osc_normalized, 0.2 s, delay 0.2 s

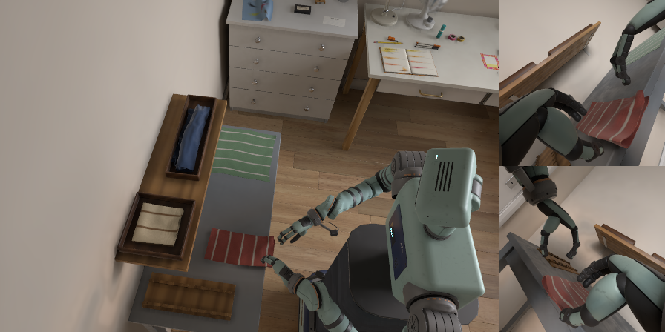R 390 -75 854, 47 40 -78, 70 36 61, 46, tips 13 10 104, 18 68 105, 3 68 105. L 441 29 868, 41 -32 -86, -73 45 -51, 46, tips 13 -10 104, 18 -69 105, 3 -69 105. Base. Camera 515 457 2111, 3 -55 -83, -99 -11 4

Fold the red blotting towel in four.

[0.078, -0.010, -0.073, 0.037, -0.061, -0.142, -0.15, 0.000, 0.000, 0.000, 0.000, 0.000, 0.000, 0.000, 0.000, 0.000, -0.022, -0.065, -0.096, -0.104, -0.106, 0.135, -0.14, 0.000, 0.000, 0.000, 0.000, 0.000, 0.000, 0.000, 0.000, 0.000, 0.000, 0.000, 0.000]
